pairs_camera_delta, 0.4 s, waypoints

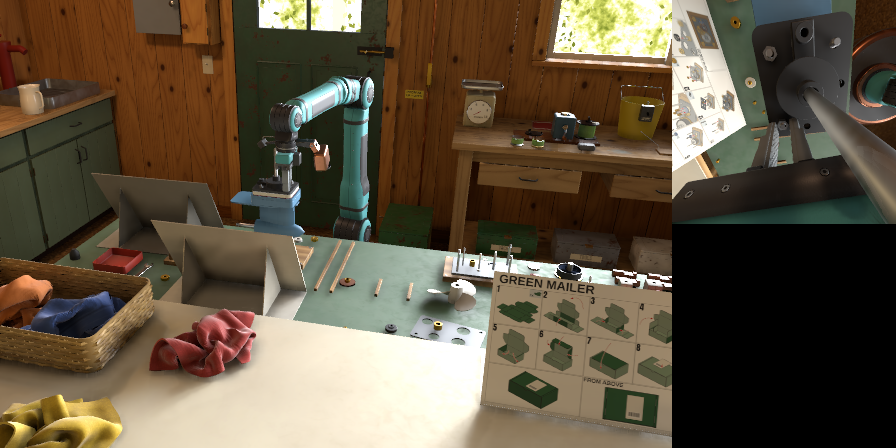R -159 -122 1921, -2 91 41, 15 -40 90, 17. Base. Camera 967, 2 -91 -41

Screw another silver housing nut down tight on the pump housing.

position x=+0 y=+0 z=+0 rotation rx=+0.4 ry=-1.0 rz=-0.3 grip=-10 | base forward=+0 left=+0 turn_left=+0.0
